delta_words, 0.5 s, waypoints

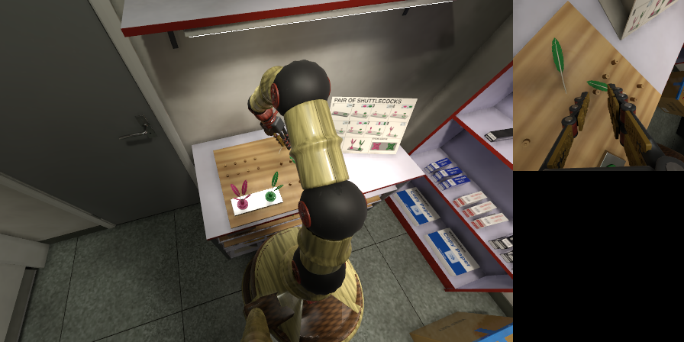R 147 757 624, 51 86 -2, 73 -44 -53, 32. Camera 897, 0 85 52, 100 0 0

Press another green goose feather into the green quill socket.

R right 34 down 70 away 125 tipnear 1 ccw 5 tipleft 29
